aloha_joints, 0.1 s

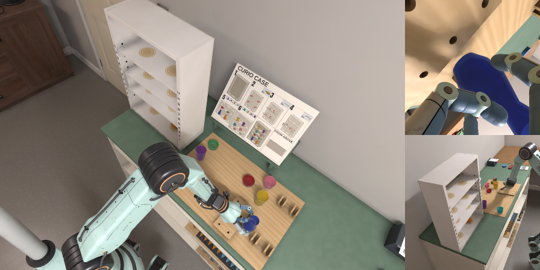R joints 30 34 120 68 -37 -19, 356 -406 55, 9 -76 -64, 7 -64 76, 48, tips 0 28 103, 31 14 146, -31 15 147. Torso joints 264. Base. Camera 6 -301 1071, 54 21 -82, 45 -89 7
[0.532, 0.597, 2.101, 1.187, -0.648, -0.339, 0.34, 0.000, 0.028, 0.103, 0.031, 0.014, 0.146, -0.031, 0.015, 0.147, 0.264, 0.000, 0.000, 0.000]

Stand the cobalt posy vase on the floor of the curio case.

[0.514, 0.507, 2.135, 1.257, -0.631, -0.428, 0.24, 0.000, 0.028, 0.102, 0.015, 0.012, 0.142, -0.016, 0.012, 0.143, 0.264, 0.000, 0.000, 0.000]
